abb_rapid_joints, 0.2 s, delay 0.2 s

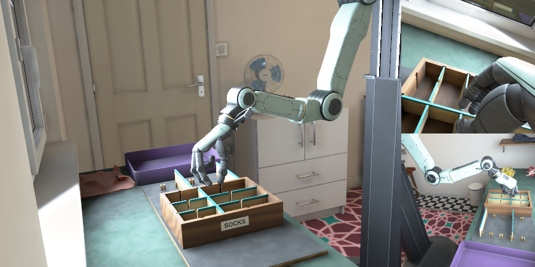R joints -9 16 92 3 -70 23, 684 137 131, 1 28 -96, 99 -15 -4, 17, tips 20 39 148, 31 73 150, 8 76 150, -13 48 79. Torso joints 729. Base. Camera 1030 1132 525, -29 -93 -23, -95 31 -7
MoveAbsJ [-8.5,15.7,91.9,2.7,-69.7,23.0], vmax, fine, tool0;
g_MoveTo 16.5;
Set_thumb [19.7,38.9,148.2];
Set_index [30.6,73.4,149.9];
Set_middle [7.8,75.7,149.7];
Set_ring [-13.5,48.0,79.3];
Set_torso [729.1];
Set_base [0.0,0.0,0.0];

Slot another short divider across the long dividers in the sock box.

MoveAbsJ [-6.6,8.6,103.4,-7.3,-74.5,10.8], vmax, fine, tool0;
g_MoveTo 16.0;
Set_thumb [19.8,38.7,148.2];
Set_index [30.6,72.7,149.9];
Set_middle [7.8,73.9,149.7];
Set_ring [-13.5,48.0,78.6];
Set_base [0.1,0.0,0.0];
